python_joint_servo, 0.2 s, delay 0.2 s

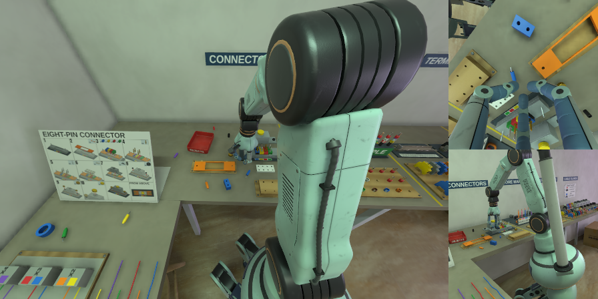R joints 37 4 119 9 48 -15, 296 -224 100, 0 1 -100, 88 -47 -1, 17, tips 0 -17 146, 14 8 146, -14 8 146. Torso joints 157. Base. Head -45 45. Camera 39 153 609, 50 -50 -71, -70 -71 0
arm.servo_j([0.646, 0.077, 2.080, 0.165, 0.843, -0.260])
arm.gripper.move(0.017)
arm.move_thumb(0.000, -0.017, 0.146)
arm.move_index(0.014, 0.008, 0.146)
arm.move_middle(-0.014, 0.008, 0.146)
torso.move(0.157)
base.move(0.000, 0.000, 0.000)
head.move(-0.779, 0.788)

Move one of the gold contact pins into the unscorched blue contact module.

arm.servo_j([0.810, 0.260, 1.838, 0.181, 0.922, -0.385])
arm.gripper.move(0.007)
arm.move_thumb(0.000, -0.012, 0.145)
arm.move_index(0.008, 0.005, 0.145)
arm.move_middle(-0.008, 0.004, 0.144)
